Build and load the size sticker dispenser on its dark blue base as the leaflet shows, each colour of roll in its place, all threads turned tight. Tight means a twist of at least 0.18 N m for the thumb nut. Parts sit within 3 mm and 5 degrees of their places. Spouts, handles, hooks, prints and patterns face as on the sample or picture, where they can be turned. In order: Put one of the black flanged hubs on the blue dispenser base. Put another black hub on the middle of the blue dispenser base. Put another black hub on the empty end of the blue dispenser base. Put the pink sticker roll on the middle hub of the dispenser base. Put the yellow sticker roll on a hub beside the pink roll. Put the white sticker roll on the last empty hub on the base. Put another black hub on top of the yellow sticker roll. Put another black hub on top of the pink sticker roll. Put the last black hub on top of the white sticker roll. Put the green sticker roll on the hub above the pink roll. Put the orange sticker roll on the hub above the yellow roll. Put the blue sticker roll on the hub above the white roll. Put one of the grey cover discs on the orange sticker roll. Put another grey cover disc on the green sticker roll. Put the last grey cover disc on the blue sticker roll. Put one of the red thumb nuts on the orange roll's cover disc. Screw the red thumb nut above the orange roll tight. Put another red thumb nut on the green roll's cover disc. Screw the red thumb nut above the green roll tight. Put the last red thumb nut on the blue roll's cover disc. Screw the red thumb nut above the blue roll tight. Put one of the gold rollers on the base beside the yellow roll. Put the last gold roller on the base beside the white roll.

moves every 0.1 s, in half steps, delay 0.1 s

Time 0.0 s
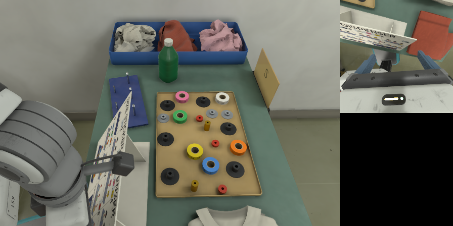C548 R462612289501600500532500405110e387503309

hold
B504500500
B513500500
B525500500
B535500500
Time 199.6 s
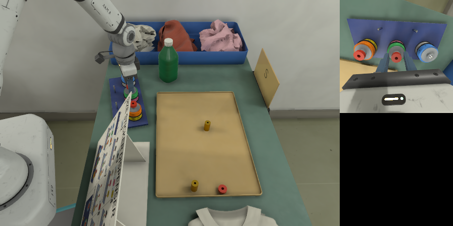C548 R461662428500600500465500594037e431530380

hold
R500500500500494500500
R500500500500500500483
hold
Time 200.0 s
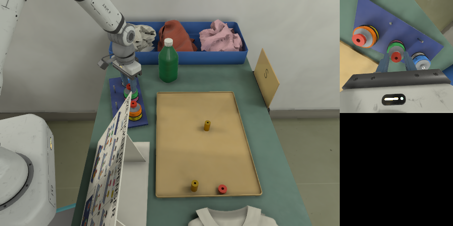C548 R461661428500600500429500570037e431530380

hold
hold
R498500499500508500500
R498500499500546500500
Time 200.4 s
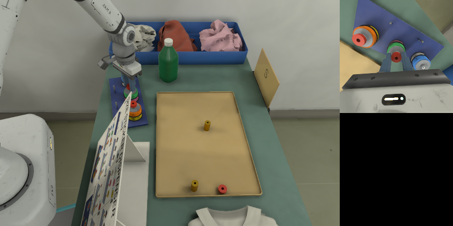C548 R461661428500600500429500570026e431530380

R498500499500590500494
R498500499500614500500
R498500499500620500500
R498500499500620500500
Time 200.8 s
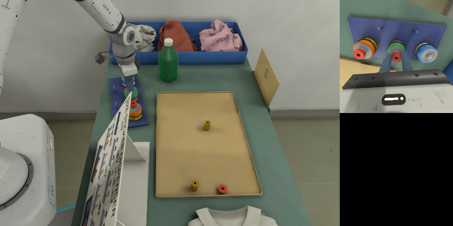C548 R461661428500600500472500596026e431530380

R498500499500622500500
R498500499500622500500
R499500497500622500500
R499500497500620500500
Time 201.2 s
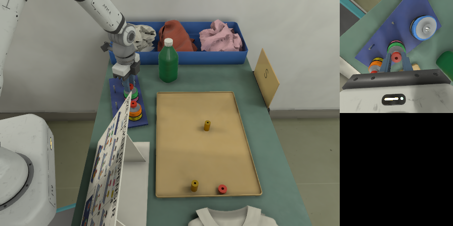C548 R461662428500600500543500590026e431530380

R499500497500620500500
R499500497500620500500
R499500497500622500500
R499500497500622500500
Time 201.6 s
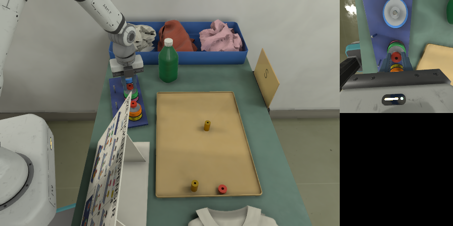C548 R461662428500600501596500529026e431530380

R499500497498620499500
R499500497498620499500
R497500498500622500500
R497500498500622500500
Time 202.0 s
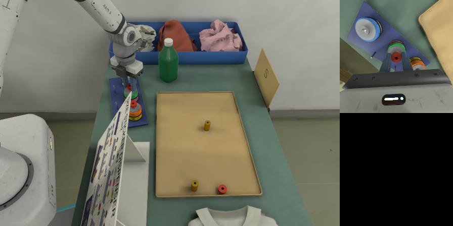C548 R462662428500600501579500439026e431530380

R497500498500620500500
R497500498498620499500
R497500498500620500500
R497500498500620500500
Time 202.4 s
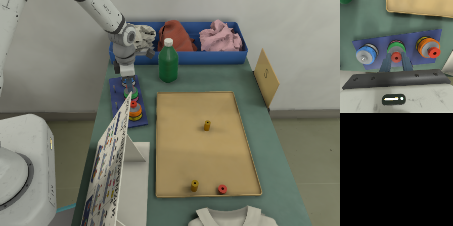C548 R462662428500600501508501400026e431530380

R497500498499620502500
R498500499499620502500
R498500499500622500500
R498500499500622500500
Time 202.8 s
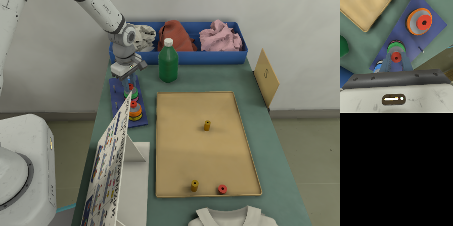C548 R462662428500600501431501427026e431530380

R498500499499620502500
R498500499500620500500
R498500499500612500500
R498500499500574500500
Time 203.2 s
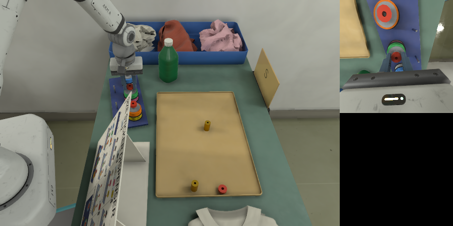C548 R462662428501600501400501503026e431530380

R498500499500532500500
hold
hold
R498500499500498500512
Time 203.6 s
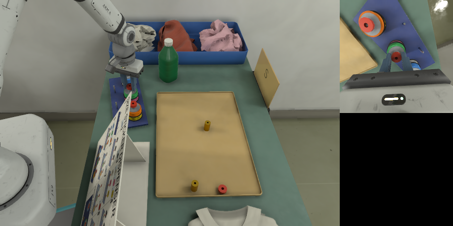C548 R461662428501600500407500536026e431530380

hold
hold
hold
R500500500500492500500
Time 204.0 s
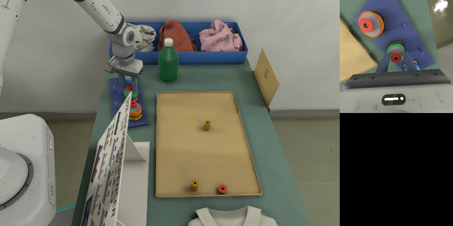C548 R461662428500600500406500535038e431530380

R500500500500454500500
R500500500500410500500
R500500500500386500500
R500498500499380502500
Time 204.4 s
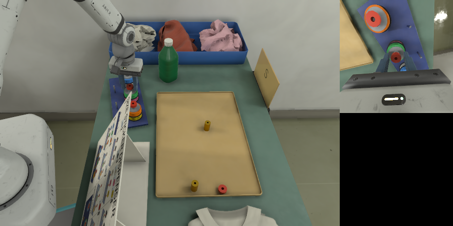C548 R461662428501600500400501506038e431530380

R500498500499380502500
R500500500500380500500
R500500500500380500500
R500500500500378500500
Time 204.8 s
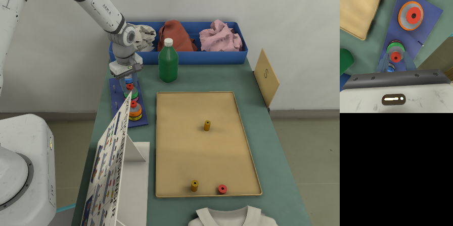C548 R461662428500600500422500438038e431530380

R500500500500378500500
R500500500500380500500
R500498500499380502500
R500498500499380502500
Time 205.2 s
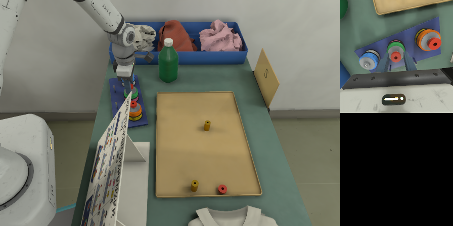C548 R461662428501600501505501400038e431530380

R500500500500380500500
R500500500500380500500
R500500500500380500500
R500500500500380500500
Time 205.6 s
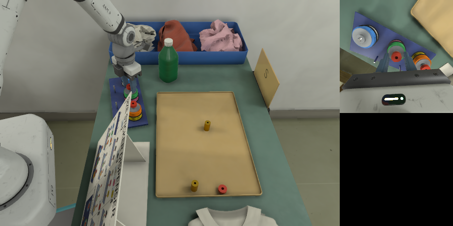C548 R461662428500600500577500437038e431530380

R500500500500380500500
R500500500500380500500
R500500500500380500500
R498500499500380500500
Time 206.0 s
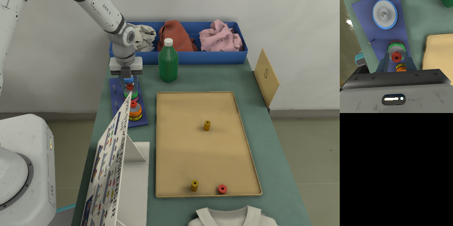C548 R461662428500600501600500504038e431530380

R498498499500378500500
R500498500500378500500
R500500500500380500500
R500500500500380500500
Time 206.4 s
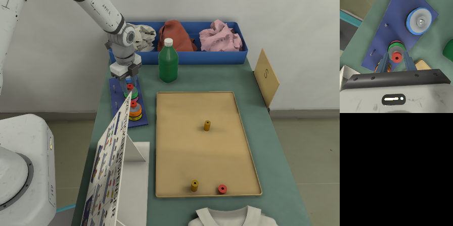C548 R461662428500600501555499584038e431530380

R500500500500380500500
R500500500500380500500
R500500500500380500500
R500500500500388500500
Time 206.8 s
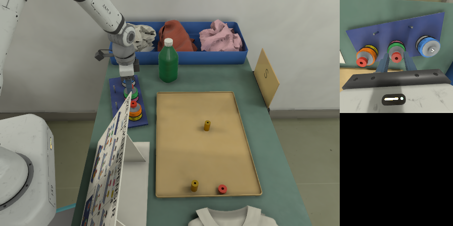C548 R461662428500600501475500597038e431530380

R500498500500426500500
R500498500500468500500
hold
R500500500500500500483
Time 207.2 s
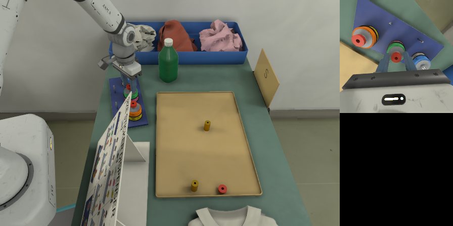C548 R461662428500600500428500570038e431530380

hold
hold
hold
hold
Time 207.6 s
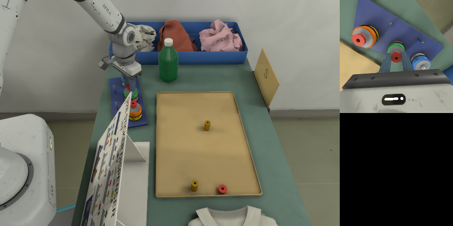C548 R461662428500600500428500570027e431530380

hold
R500500500500508500494
R500500500500548500500
R500500500500590500500
R500500500500614500500
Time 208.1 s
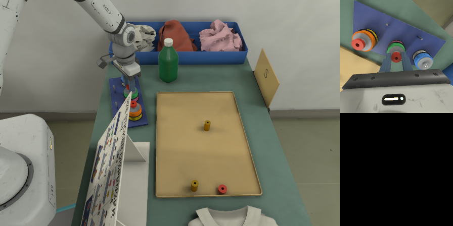C548 R461662428500600500437500578026e431530380

R500500500500618500500
R500500500500620500500
R498500499500620500500
R499500497500620500500
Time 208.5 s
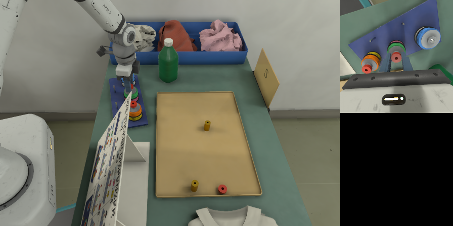C548 R461662428500600500523500597026e431530380

R499500497500620500500
R499500497500620500500
R499500497500620500500
R499500497500622500500
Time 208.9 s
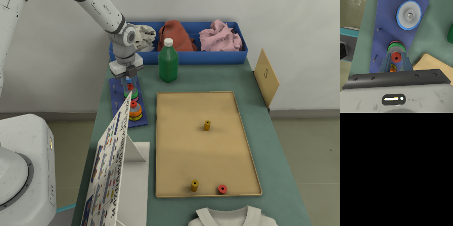C548 R461662428500600501588500548026e431530380

R499500497498622499500
R498500496498620499500
R498500496500620500500
R498500496498620499500
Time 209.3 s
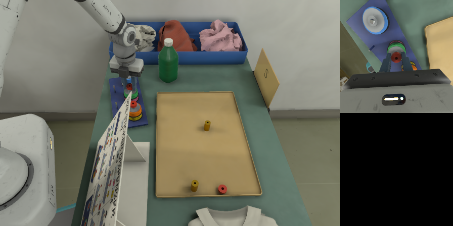C548 R462662428500600501597500477026e431530380

R498500496498620499500
R498500496498620499500
R497500498498620499500
R497500498500620500500
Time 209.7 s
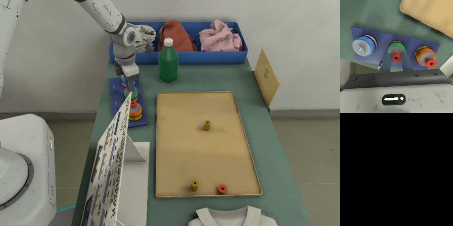C548 R462662428500600501548501412026e431530380

R497500498500620500500
R497500498499620502500
R497500498499620502500
R497500498500620500500
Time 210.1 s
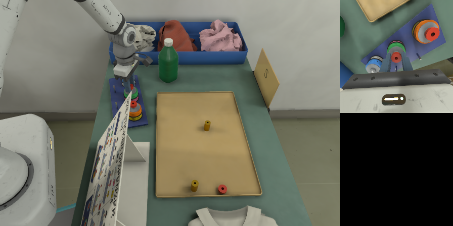C548 R462662428500600501458501409026e431530380

R496500500500620500500
R496500500499620502500
R497500501500620500500
R497500501500620500500
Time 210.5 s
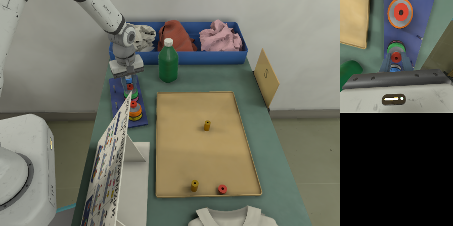C548 R462662428501600501404501471026e431530380

R497500501500612500500
R497500501500574500500
hold
R498500499500506500500
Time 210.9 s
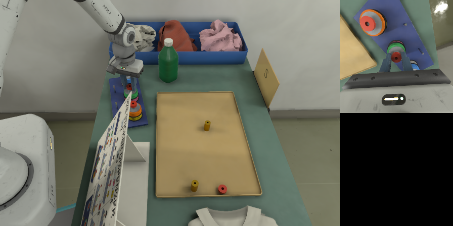C548 R461662428500600500405500531026e431530380

hold
hold
R498500499500498500512
hold
hold
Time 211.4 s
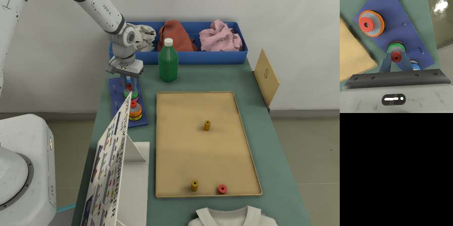C548 R461662428500600500406500534026e431530380

hold
hold
hold
R500500500500476500500
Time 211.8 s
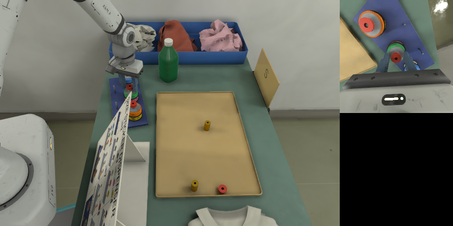C548 R461662428500600500406500534038e431530380

R500500500500430500500
R500500500500394500500
R500500500500382500500
R500500500499380502500
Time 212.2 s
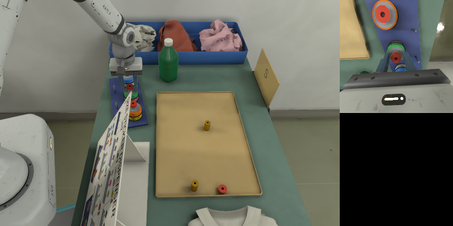C548 R461662428501600500400501494038e431530380

R500500500499380502500
R500500500500380500500
R500498500502380501500
R500498500500380500500
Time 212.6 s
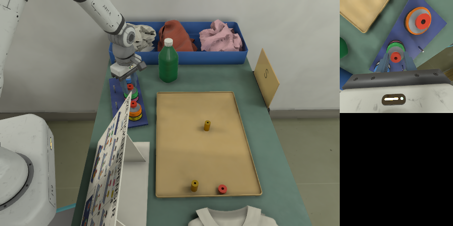C548 R461662428500600500437500422038e431530380

R500500500500380500500
R500500500500380500500
R500500500500380500500
R500500500500380500500
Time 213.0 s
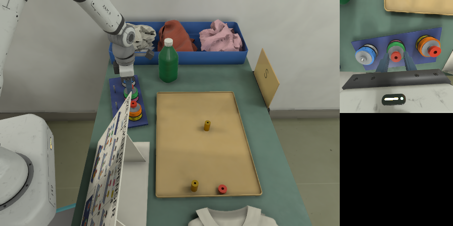C548 R461662428500600501526501403038e431530380

R500500500500378500500
R500500500500378500500
R500498500500380500500
R500498500500380500500
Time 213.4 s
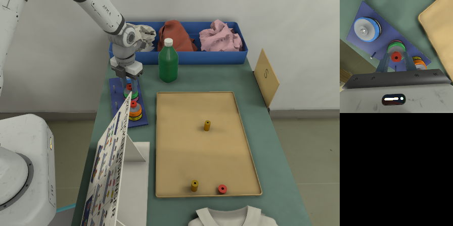C548 R461662428500600501584500446038e431530380

R500500500500380500500
R500500500500380500500
R500500500500380500500
R500498500500380500500
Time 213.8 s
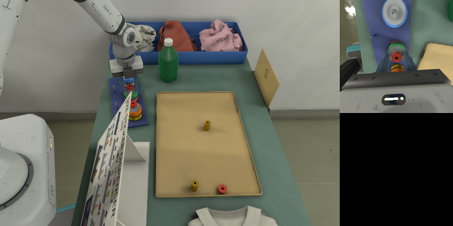C548 R461662428500600501596500526038e431530380

R500500500500380500500
R500500500500380500500
R500500500500380500500
R500500500500380500500
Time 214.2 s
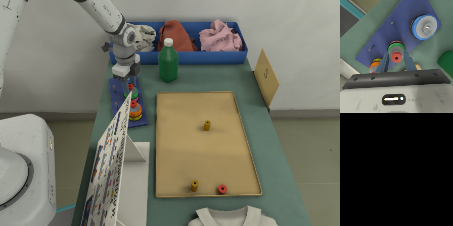C548 R461662428500600501545500589038e431530380

R498500499500380500500
R498500499500380500500
R500498500500378500500
R500498500500404500500
